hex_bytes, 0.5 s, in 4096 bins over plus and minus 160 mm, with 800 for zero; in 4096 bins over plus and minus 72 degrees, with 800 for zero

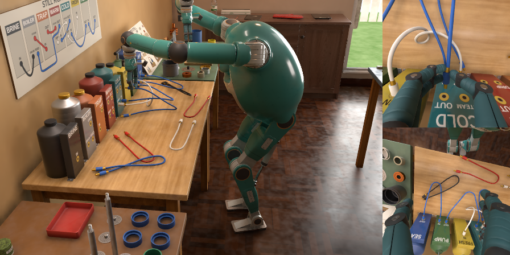R -32 521 2048, 0 100 0, 11 0 -99, 126, tips 0 -75 146, 12 74 147, -12 74 147. L -304 681 1802, -1 100 0, -11 0 -99, 7, tips 0 14 144, 12 -8 146, -12 -12 146. Base. Camera 821, -1 45 89, 100 2 0

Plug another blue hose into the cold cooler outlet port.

8008008008008008000008008008008008008008008008007CF7F87FF7F77FF7FAFFF800800800800800800800800800800800800
